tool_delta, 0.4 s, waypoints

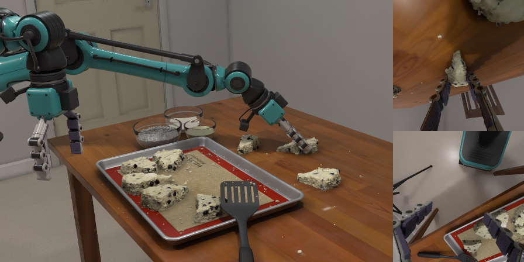R -280 379 902, 0 100 0, 25 0 97, 116. L 255 506 1277, 65 75 6, -9 0 100, 36. Camera 528, -2 34 94, 100 5 0

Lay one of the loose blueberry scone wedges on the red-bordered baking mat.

R499500500 L480499470497500496498
